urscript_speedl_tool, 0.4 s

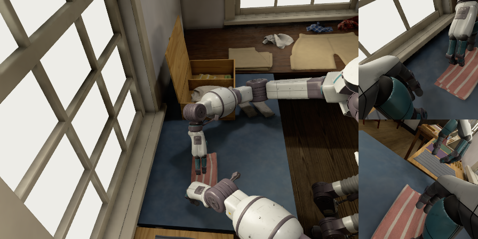R -14 1092 877, 1 100 -2, -8 -2 -100, 69, tips 21 14 153, 30 103 155, 5 103 154. L -19 1022 628, 9 99 15, 84 0 -54, 27, tips 21 -35 153, 30 -82 154, 6 -82 154. Base. Camera 1156, -8 67 74, 99 11 0

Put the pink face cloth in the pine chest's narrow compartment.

speedl(in_tool([0.012, 0.031, 0.059, 0.00, 0.00, 0.00]), a=5) # right
rq_move(106) # right
set_thumb([0.000, 0.000, 0.000]) # right
set_index([0.000, 0.000, 0.000]) # right
set_middle([0.000, 0.000, 0.000]) # right
speedl(in_tool([0.000, 0.000, 0.000, 0.00, 0.00, 0.00]), a=5) # left
rq_move(198) # left
set_thumb([0.000, 0.000, 0.000]) # left
set_index([0.000, 0.000, 0.000]) # left
set_middle([0.000, 0.000, 0.000]) # left
set_base([0.000, 0.000, 0.000])
